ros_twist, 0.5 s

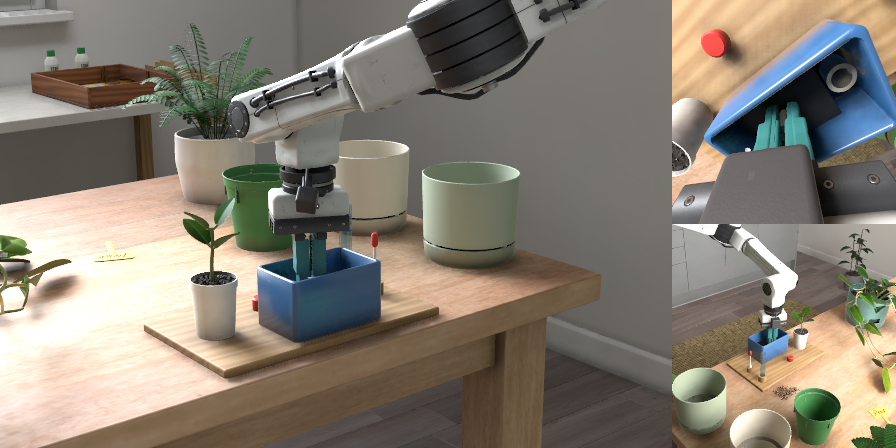R 735 245 68, -1 1 -100, -56 -83 0, 8. Camera -249 1175 532, 68 -68 -27, -71 -71 -1

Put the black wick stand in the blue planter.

twist: {linear: {x: 0.001, y: 0.001, z: -0.007}, angular: {x: 0.00, y: 0.00, z: 0.00}}
gripper: {position: 0.028}
